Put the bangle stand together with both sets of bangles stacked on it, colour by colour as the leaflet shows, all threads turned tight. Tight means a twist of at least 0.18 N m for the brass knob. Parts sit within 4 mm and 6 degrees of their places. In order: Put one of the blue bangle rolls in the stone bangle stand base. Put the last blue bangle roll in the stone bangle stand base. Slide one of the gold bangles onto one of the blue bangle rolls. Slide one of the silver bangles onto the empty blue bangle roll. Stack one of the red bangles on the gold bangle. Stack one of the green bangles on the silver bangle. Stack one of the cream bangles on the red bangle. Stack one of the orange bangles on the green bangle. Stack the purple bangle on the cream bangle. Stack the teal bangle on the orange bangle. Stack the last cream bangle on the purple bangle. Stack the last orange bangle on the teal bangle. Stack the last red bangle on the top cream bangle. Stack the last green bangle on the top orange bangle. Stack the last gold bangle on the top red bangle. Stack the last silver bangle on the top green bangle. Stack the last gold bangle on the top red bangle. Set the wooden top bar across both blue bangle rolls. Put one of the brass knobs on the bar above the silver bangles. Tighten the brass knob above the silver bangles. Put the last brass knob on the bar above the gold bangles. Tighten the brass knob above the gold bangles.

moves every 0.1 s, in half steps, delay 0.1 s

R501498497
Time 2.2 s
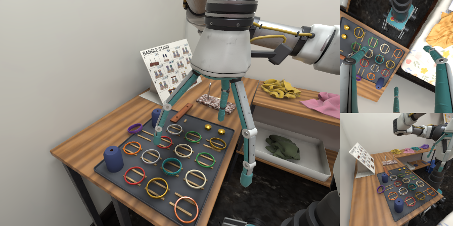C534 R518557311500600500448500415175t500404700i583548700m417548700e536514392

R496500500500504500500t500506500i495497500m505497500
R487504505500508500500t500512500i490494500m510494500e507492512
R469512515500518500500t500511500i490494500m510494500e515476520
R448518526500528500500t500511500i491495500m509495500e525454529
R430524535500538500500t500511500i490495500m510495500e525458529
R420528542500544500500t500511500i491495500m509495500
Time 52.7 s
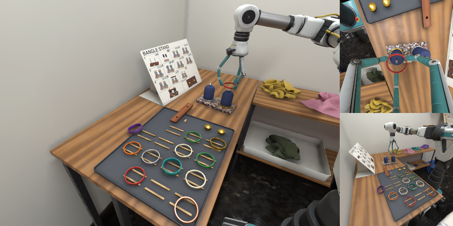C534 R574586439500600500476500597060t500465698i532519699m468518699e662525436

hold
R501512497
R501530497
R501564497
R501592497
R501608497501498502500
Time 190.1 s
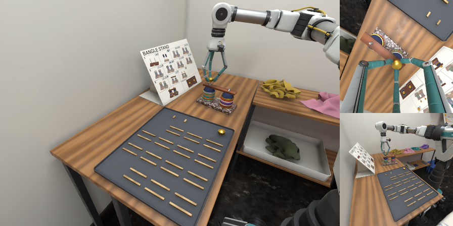C534 R554585455500600499412500548023t500483699i516509699m484509699e642520443

hold
hold
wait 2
R500500496
R500504496
R501508497
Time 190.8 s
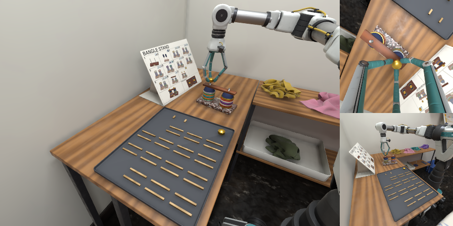C534 R554586456500600500412500548023t500483699i516509699m484509699e642520443

R501508497
R501510497
R501510497
R501510497
R501508497
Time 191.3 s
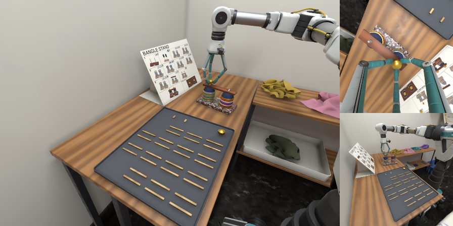C534 R554588456500600500412500548023t500483699i516509699m484509699e642521443

hold
hold
R501496497
hold
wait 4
R500498496500524500500t499510497i485493495m517491494
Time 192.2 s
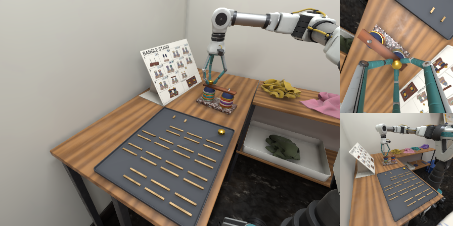C534 R554589456500600500412500548023t500483699i516510699m484509699e642521443

R500498496502554499500t499513496i481491493m520489492
R500498496502594499500t499513496i480490493m521488492
R498498494500626500500t499513496
R498498496501646502500t499513496
R498498496501656502500e500498500
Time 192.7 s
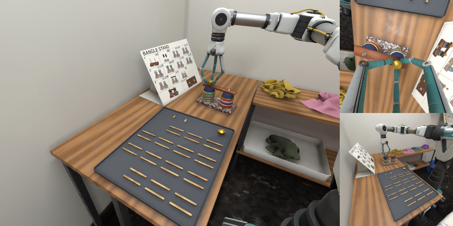C534 R554589455500600500448500585023t500483699i516509699m485510699e642521443

R498498496501660502500
R497498497500660500500
R497498499500660500500
R497498499500660500500t499513496i480492493
R499498498501662502500e500498500
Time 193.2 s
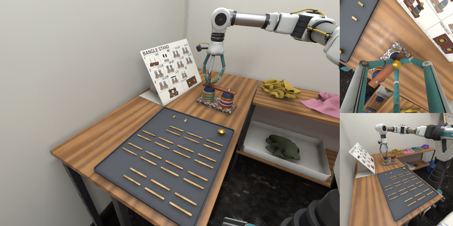C534 R554589456500600500552500586023t500483699i516509699m485510699e642521443

R500498500501662502500
R500498500501662502500
R500498500500660500500
R502498499500660500500
R502498499500660500500e500498500
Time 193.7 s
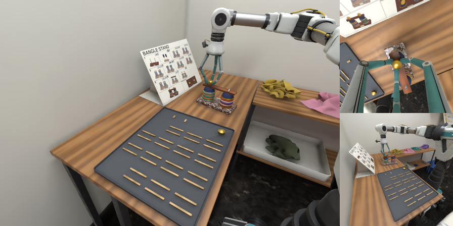C534 R554589456500600500600500492023t500483699i516509699m485510699e642521443

R502498499500660500500
R504498498500662500500
R503498497500662500500
R503498497500662500500
R503498497500660500500e500498500
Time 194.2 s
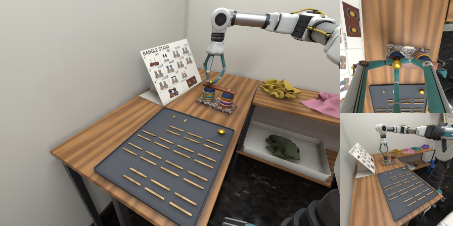C534 R554589456500600500537500407023t500483699i516509699m485510699e642521443

R503498497500660500500t499513496i480493493m521487491
R502498495500660500500
R502498495500660500500
R502498495500660500500
R502498495500656500500t499510497i485494495m515491494e498498501
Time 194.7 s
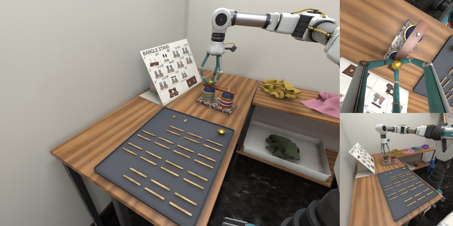C534 R554590456500600500434500425023t500483699i516509699m484509699e642521442

R500498496500636500500t500503499i495498498m505497498
R500498496500604500500t500499500i501500500m499500500
R500498496500544500500t500499500m499500500
R501498497500484500500t500498500i501501500m499500500
R501498497500422500500t500498500i502502500m499500500
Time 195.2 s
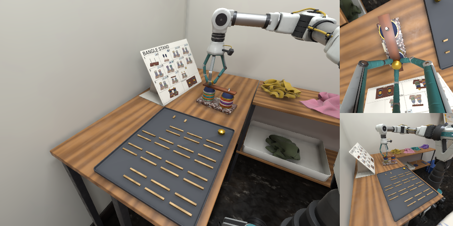C534 R554590456500600500401500489027t500481699i518509699m482511699e642520442

R500498500500380500500t500497500i503502500m498501500
R500496500500354500500i502501500e498498501
R500498500502344499500t500498500
R499496498502340499500t500498500i500501500
R498496496500338500500i501501500m499501500
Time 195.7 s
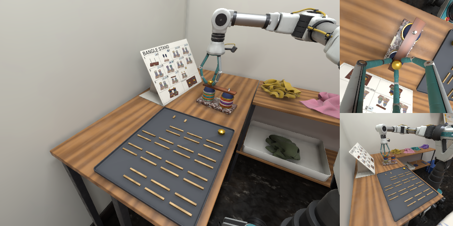C534 R554590456500600500443500418033t500478699i520511699m480512699e642521442

R498498496500338500500
R497498499500338500500t500499501e498500501
R498498496500340500500
R498496496500340500500
R498496496500340500500
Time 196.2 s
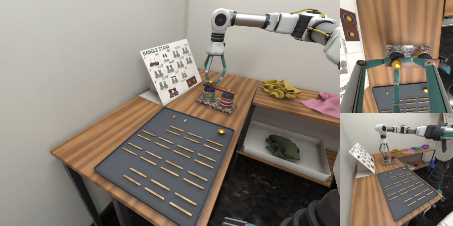C534 R554590456500600500549500413036t500476700i521512699m479512699e642521443

R498496496500338500500
R500498496502338499500e500498500
R500498496502338499500
R502496495500340500500
R502496495500340500500
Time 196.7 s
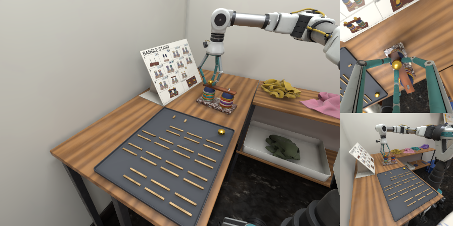C534 R554590456500600500600500505036t500476700i521512699m479512699e642521443

R502498495500340500500
R502498495500338500500e506500500
R502496495500338500500
R500496496500338500500
R501496497500340500500
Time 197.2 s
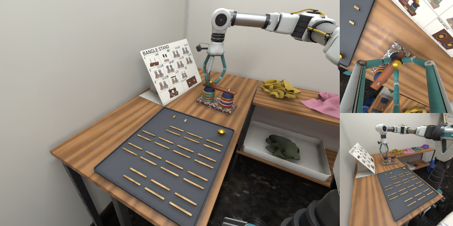C534 R554590455500600500540500592036t500476700i521512699m479512699e642521443

R503498497499340498500
R504498498499340498500e500498500
R504498498500342500500t500504500i499499501m502499501
R502496499500362500500t500506500i497498501m503498501
R501496497500392500500t500506500i496498500m504497500
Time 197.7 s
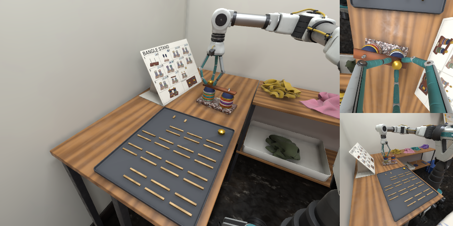C534 R554590455500600500436500577033t500478700i521512700m480512700e642521443

R501496497502432499500t500504500i495497500m505497500
Rt500503499i496498499m504497499
R501498497500486500500t500509497i490494496m512494496
Rt500515494i483490493m519490492
Rt500515495i482489493m520490492
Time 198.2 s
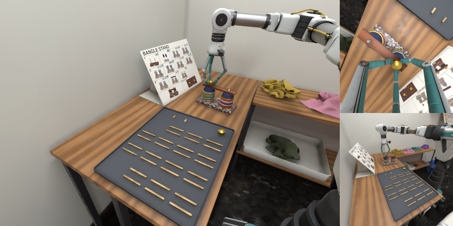C534 R554590455500600500412500547024t500483699i516510699m483509700e642521442

Rt500515495i481489493m521489492
Rt500515495m522489492
R501496497500514500500
R501496497500538500500
R498496496500574500500
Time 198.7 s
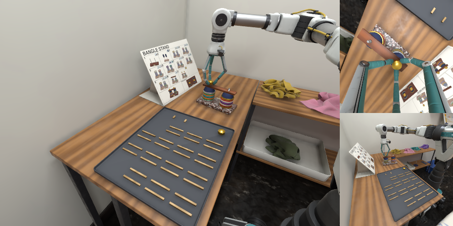C534 R554590455500600500413500549022t500484699i516509699m484510699e642521442

R498496496500610500500i479491492m520487491
R498496496500638500500t500512496i481494494m516488493e500496500
R498496496500652500500t500510497i485496495m513489495
R498496496502658499500
R498498496502660499500t500511497i484495495m515490494
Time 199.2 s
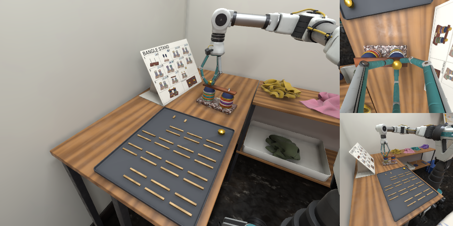C534 R554590455500600500476500597023t500484699i517508699m484510699e642521443

R499496498502660499500t500512496i483494494m516489493
R499496498501662502500t500513496i482493494m517488493e500498500
R501496497501662502500t500514495i479492492m519487492
R501496497501662502500t500515495i478492492m520486491
R501498497500662500500
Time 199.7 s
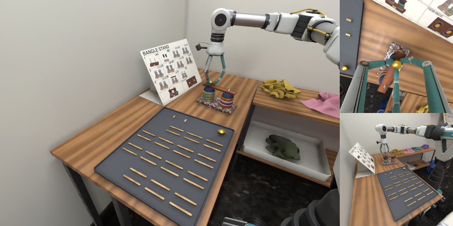C534 R554590456500600500576500565022t500484699i516508699m484509699e642521443

R501496497500660500500
R501496497500660500500e498498501
R501496497500660500500
R503496497500662500500
R503496497500662500500
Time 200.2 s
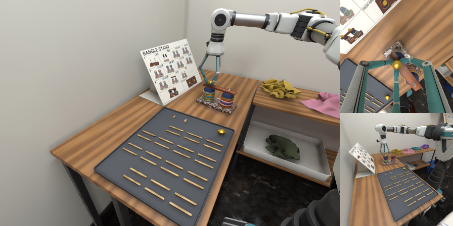C534 R554590456500600500592500461022t500484699i516508699m484509699e642521443

R503496497500662500500
R503496497500662500500e500498500
R502496495500660500500
R502496495500660500500
R502496495500660500500i478493492
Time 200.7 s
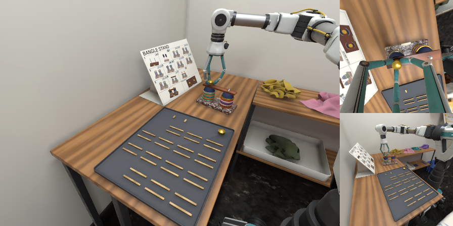C534 R554590456500600500505500400022t500484699i516508699m484509699e642521443

R502496495500662500500
R502496495500662500500e500498500
R500496496500662500500
R500496496500648500500t500508498i489496497m511493497
R500496496500624500500t500499500i500499500m501500500
